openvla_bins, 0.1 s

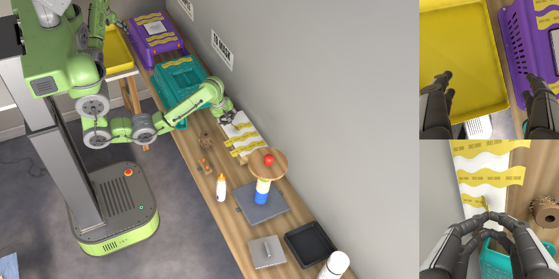R 76 -93 1553, 28 38 88, -85 53 4, 0, tips 18 -4 145, 18 5 145, -18 4 146, -18 -4 146. L -516 -574 1926, 3 42 91, 98 -17 5, 126, tips 18 74 147, 18 -74 147, -18 -74 147, -18 74 147. Base. Camera 1256, 0 -65 -76

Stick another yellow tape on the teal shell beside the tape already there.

136 118 122 133 134 123 0 128 128 128 128 128 128 128 128 128 128 128 128 128 128 128 128 128 128 255 128 128 128 128 128 128 128 128 128 128 128 128 128 128 128
